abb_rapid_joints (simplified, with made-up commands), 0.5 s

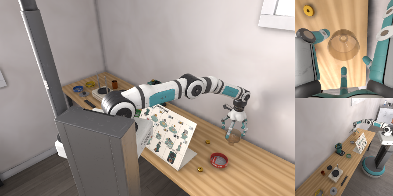R joints 41 83 35 0 62 49, 616 -479 129, 0 0 -100, 0 -100 0, 108, tips 0 -62 146, 112 -36 130, 36 50 147, -37 51 147, -113 -36 129. Torso joints 863. Base. Camera -527 -396 983, 79 35 -51, 39 -92 -4
MoveAbsJ [40.8,82.8,34.9,0.1,62.2,49.1], v10, fine, tool0;
g_MoveTo 108.5;
Set_thumb [0.0,-62.1,146.4];
Set_index [112.0,-36.2,130.0];
Set_middle [36.4,50.2,146.8];
Set_ring [-36.6,50.7,146.6];
Set_little [-112.5,-36.3,129.4];
Set_torso [862.9];
Set_base [0.0,0.0,0.0];

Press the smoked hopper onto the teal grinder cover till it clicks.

MoveAbsJ [40.8,82.2,35.4,0.1,62.2,49.1], v60, fine, tool0;
g_MoveTo 107.9;
Set_thumb [0.0,-61.9,146.4];
Set_index [112.8,-36.7,129.4];
Set_middle [36.6,50.1,146.8];
Set_ring [-36.4,51.3,146.6];
Set_little [-112.8,-36.3,129.1];
Set_torso [834.3];
